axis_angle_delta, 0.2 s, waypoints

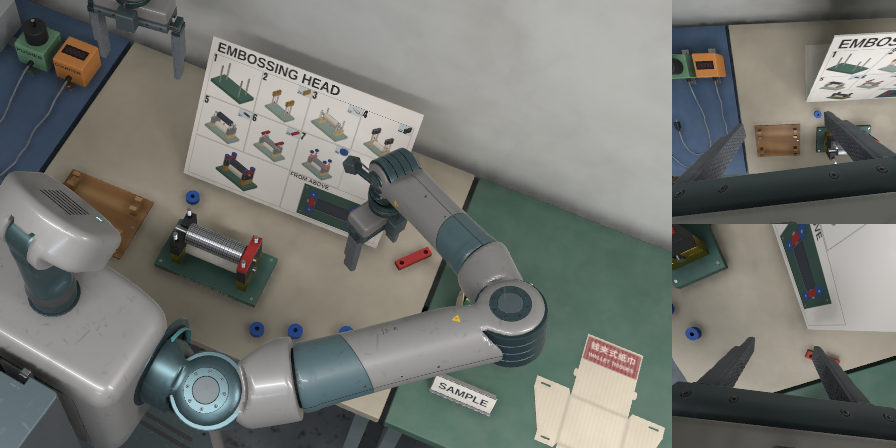R 535 -293 91, -1 1 -100, 93 -38 -2, 93. L 549 209 293, 0 0 -100, 22 -98 0, 128. Base. Camera -295 -490 1617, 48 16 -86, 47 -88 10

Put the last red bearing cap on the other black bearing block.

right position: 5.1 -4.8 -2.4; rotation: -0.05 -0.10 -0.99 9.6
left rotation: -0.88 0.48 -0.02 0.1
base: 0.0 0.0 0.0
